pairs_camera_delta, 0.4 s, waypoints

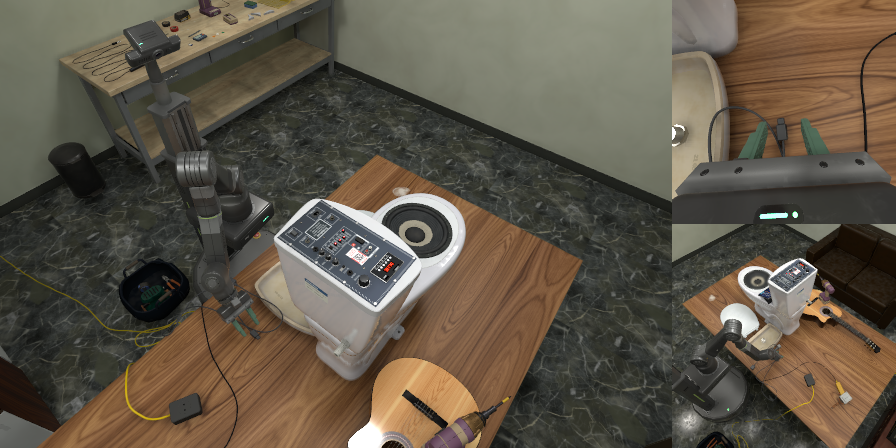R -300 358 1365, 42 82 39, -67 57 -48, 48. Camera 1351, 1 -64 -77

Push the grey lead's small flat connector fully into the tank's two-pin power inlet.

position x=+27 y=+41 z=+22 rotation rx=+0.1 ry=-0.6 rz=-0.8 grip=-20
